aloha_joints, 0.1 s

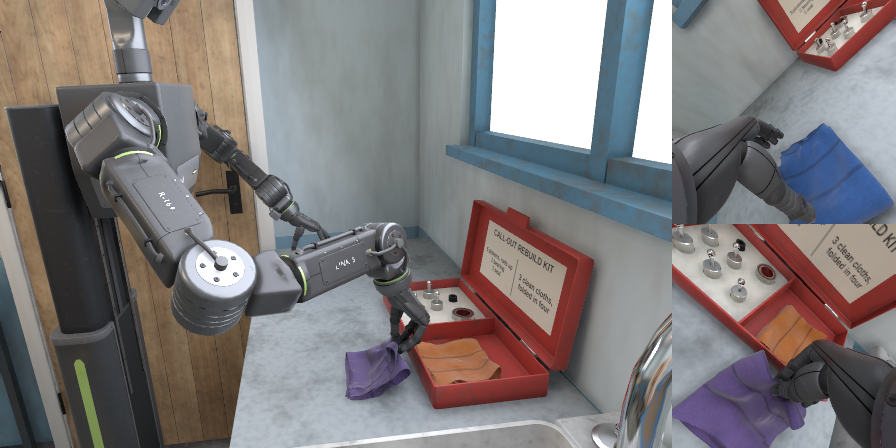R joints 37 42 -51 94 43 -77 39, 506 -223 72, -34 0 -94, 94 1 -34, 0, tips 15 36 105, 18 47 107, 4 42 107, -11 39 102, -23 39 92. L joints 11 76 -55 131 10 -55 76, 369 277 82, 0 0 -100, -100 -1 0, 81, tips 12 11 103, 18 -89 104, 3 -89 105, -11 -90 102, -23 -87 86. Torso joints 810. Base. Camera 348 -926 514, 8 96 -28, 99 -9 -5
[0.194, 1.319, -0.956, 2.286, 0.177, -0.952, 1.329, 1.00, 0.012, 0.011, 0.103, 0.018, -0.089, 0.104, 0.003, -0.089, 0.105, -0.011, -0.090, 0.102, -0.023, -0.087, 0.086, 0.640, 0.736, -0.883, 1.646, 0.746, -1.339, 0.682, 0.00, 0.015, 0.036, 0.105, 0.018, 0.047, 0.107, 0.004, 0.042, 0.107, -0.011, 0.039, 0.102, -0.023, 0.039, 0.092, 0.810, 0.000, 0.000, 0.000]

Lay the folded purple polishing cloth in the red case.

[0.194, 1.319, -0.956, 2.286, 0.176, -0.952, 1.329, 1.00, 0.013, 0.011, 0.103, 0.018, -0.089, 0.104, 0.003, -0.090, 0.105, -0.011, -0.090, 0.102, -0.023, -0.088, 0.086, 0.678, 0.749, -0.924, 1.650, 0.754, -1.330, 0.709, 0.00, 0.016, 0.064, 0.090, 0.016, 0.026, 0.097, 0.004, 0.033, 0.102, -0.011, 0.039, 0.102, -0.023, 0.040, 0.092, 0.811, 0.000, 0.000, 0.000]
